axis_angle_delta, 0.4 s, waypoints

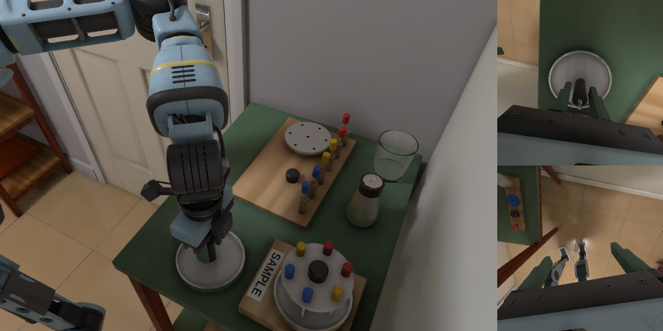R 360 -166 765, 0 0 -100, 0 -100 0, 110. L 452 118 895, 0 -1 -100, 38 92 -1, 32. Base. Camera 564 -220 1474, -8 68 -73, 99 10 -1

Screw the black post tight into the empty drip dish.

right position: 0.0 0.0 0.0
left position: 0.0 0.0 0.0; rotation: 0.00 0.01 1.00 42.6
base: 0.0 0.0 0.0
